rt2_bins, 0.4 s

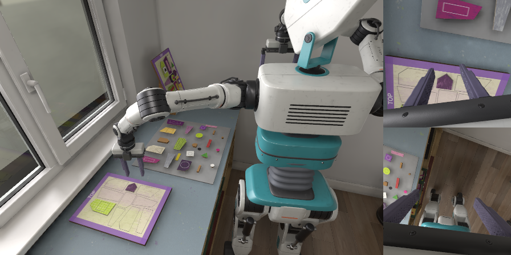R 371 40 1151, 0 0 -100, 0 -100 0, 128. L -12 669 821, 0 0 -100, 13 -99 0, 59. Base. Camera -673 280 1590, 80 14 -59, 14 -99 -4

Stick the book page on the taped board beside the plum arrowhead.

0 128 128 128 128 128 128 0 184 119 131 128 129 209 116 128 128 128
